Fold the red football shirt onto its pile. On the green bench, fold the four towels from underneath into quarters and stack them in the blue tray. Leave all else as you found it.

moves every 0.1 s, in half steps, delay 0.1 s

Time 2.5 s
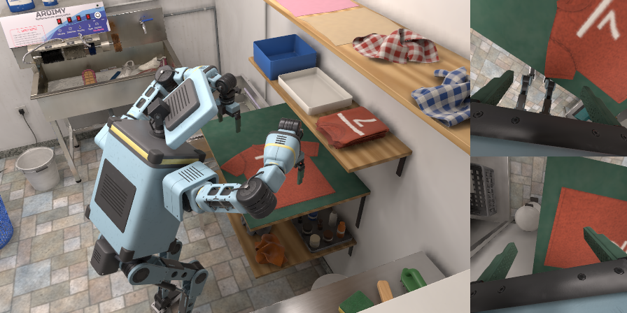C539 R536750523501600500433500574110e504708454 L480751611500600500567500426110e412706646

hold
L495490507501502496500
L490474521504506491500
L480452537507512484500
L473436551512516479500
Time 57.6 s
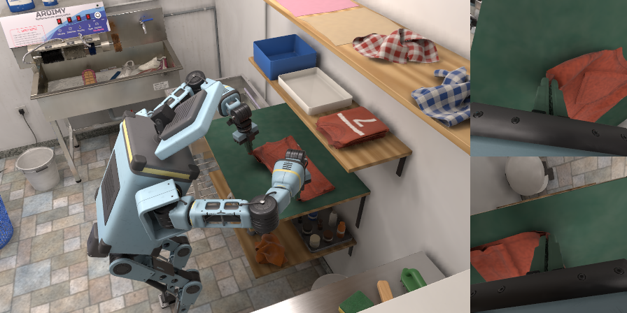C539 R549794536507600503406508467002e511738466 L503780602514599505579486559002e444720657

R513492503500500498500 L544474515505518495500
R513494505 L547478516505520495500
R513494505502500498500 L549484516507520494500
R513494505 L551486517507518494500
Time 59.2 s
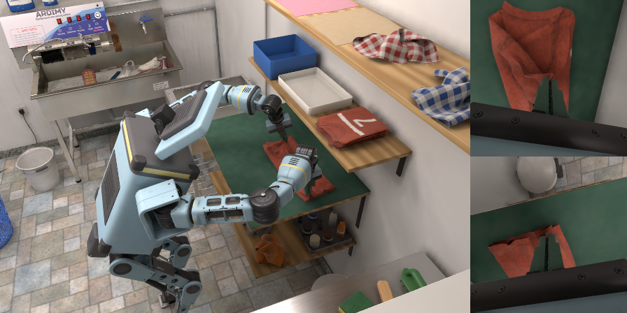C539 R561793540511599504406512467002e512739475 L545778617531595510595469504002e458727642

R509508504 L531530509509516496500
R509508502500500498500 L526532508507516496500
R506510501 L522532507507516496500
R504510501 L518532506507514496500
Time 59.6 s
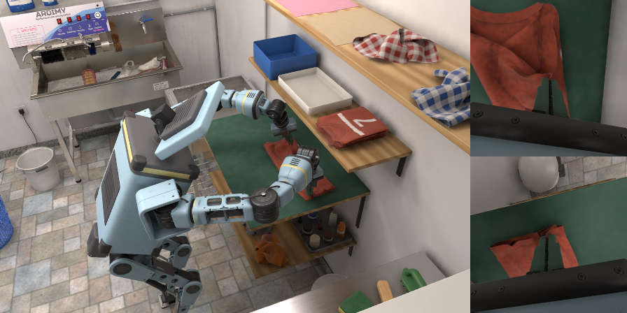C539 R563795541512599504406512467002e512740476 L552784619534593512594467490002e461732639

R505510503 L515530505507514496500
R504510501502500498500e500498502 L513532503508514498500e503510497
R504510501 L509530504506512499500
R502506500 L507526503505512497500
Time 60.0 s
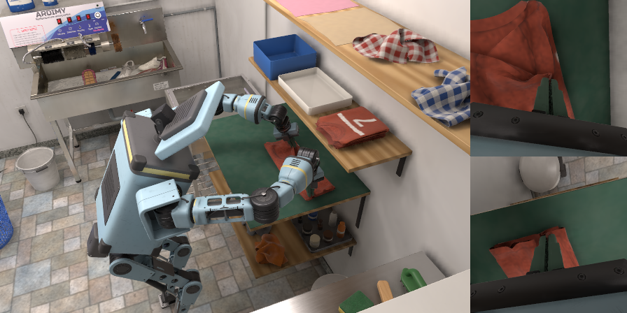C539 R564797541513599504406513467002e512741477 L556791620538592513591466478002e462735638

R500508500 L504528501505512497500
R500508500 L502526500506510499500
L500514500
L500504500
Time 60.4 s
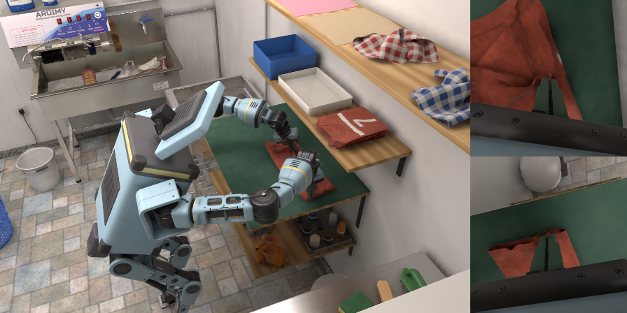C539 R564798541513599504406514467002e512741477 L557797621540591513589465469002e462738638

hold
hold
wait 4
R502500502500500500512 L502500502500502500512
R502498502500500500520 L504498501500502500522
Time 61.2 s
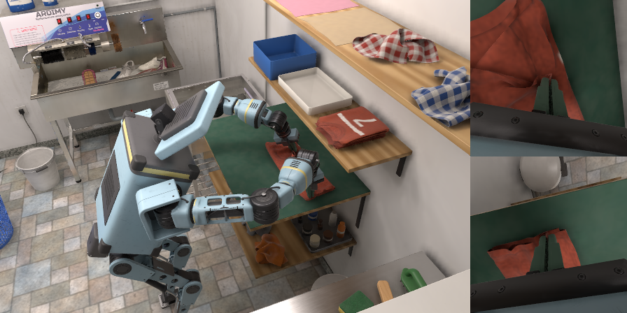C539 R564799541513599504406514468002e512741477 L557797621540591514588466469002e462738638

R504496501 L506496501500500500500
R507494503500500500504 L509494502
R509492504 L515492501
R512486506 L518486500
